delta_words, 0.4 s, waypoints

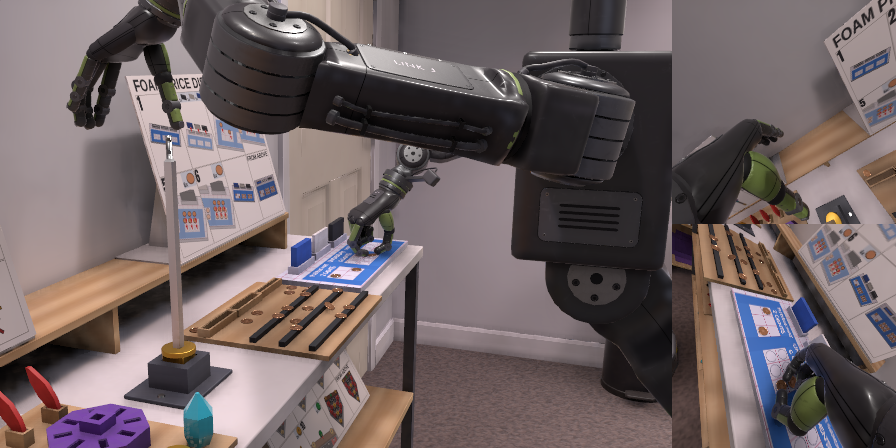R 72 384 1380, 1 100 0, -90 1 -43, 5, tips 18 32 107, 18 60 108, 7 45 64, -10 42 57, -21 41 52. L -252 70 891, 0 100 0, 95 0 -31, 96, tips 15 12 123, 21 -106 124, 4 -106 125, -13 -107 122, -28 -104 102. Base. Camera 395, 0 22 97, 100 -1 0

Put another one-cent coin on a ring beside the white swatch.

R left 1 up 5 tipaway 0 open 14t499491501i499511500m500499504r500500502l500500502 L right 0 B500500500
